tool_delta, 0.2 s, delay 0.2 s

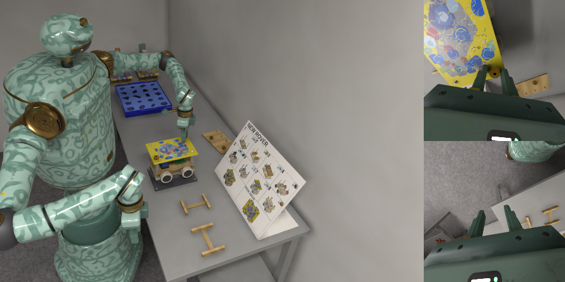R -183 786 585, 1 100 0, -15 0 99, 42. L -74 835 1151, 0 100 1, 13 -1 99, 30. Base. Camera 1008, 4 59 80, 100 -6 0

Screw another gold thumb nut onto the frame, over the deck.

R500500500 L500500499500500499482 B500500500
